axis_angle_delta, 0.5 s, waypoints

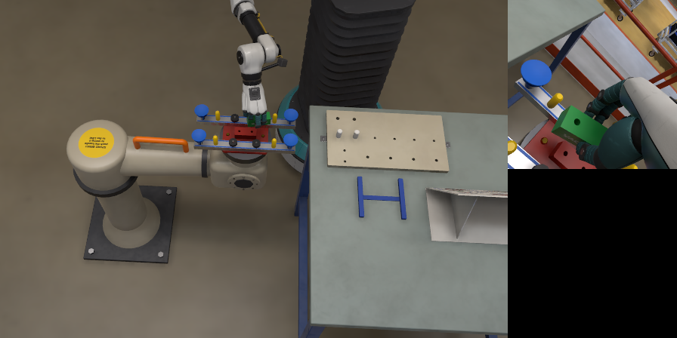R 450 -487 996, 0 0 -100, 100 -1 0, 24, tips 15 26 124, 24 65 126, 6 66 125, -10 42 56, -22 41 51. Base. Camera 1438 -710 2524, -46 10 -88, 17 98 2

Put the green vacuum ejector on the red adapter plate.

position: -1.6 -4.1 -4.9; rotation: 0.01 0.00 -1.00 11.4; gripper: 0.9; thumb: 0.2 2.5 -0.8; index: -0.2 -1.4 -0.5; middle: 0.0 -1.2 -0.5; ring: 0.0 0.0 0.0; little: 0.1 -0.1 0.1
base: 0.0 0.0 0.0
